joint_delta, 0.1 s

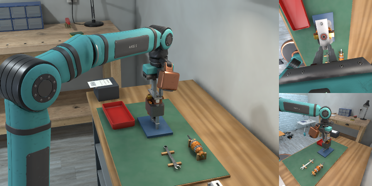R joints -39 4 92 0 83 122, 557 400 190, 0 0 -100, 99 11 0, 17. Camera 218 -686 728, 21 88 -43, 97 -24 -1

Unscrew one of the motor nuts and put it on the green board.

R499501499498501831500
